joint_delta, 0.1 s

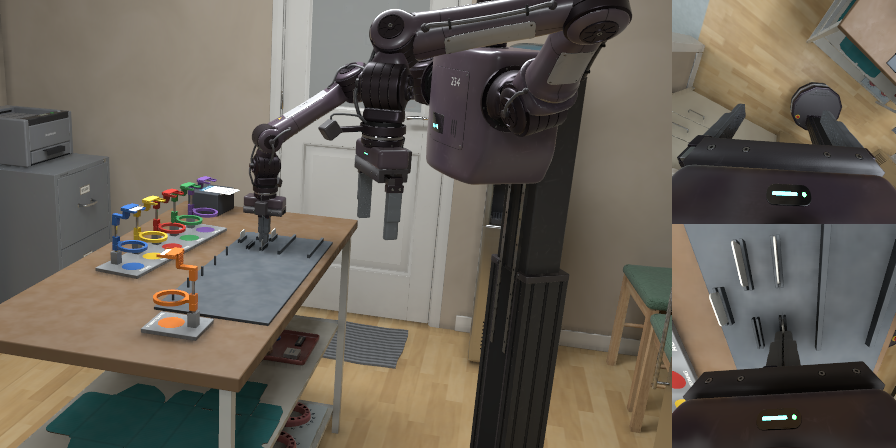R joints 72 74 -106 76 -56 2 33, 411 -524 40, 0 0 -100, -87 49 0, 1. L joints -17 127 17 112 -72 31 128, 423 374 352, 0 0 -100, 0 -100 0, 110. Torso joints 818. Base. Camera 818 1394 661, -29 -91 -28, -96 29 5

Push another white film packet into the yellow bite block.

R514514508518479494500499 L501499499501500500500500 B500500500
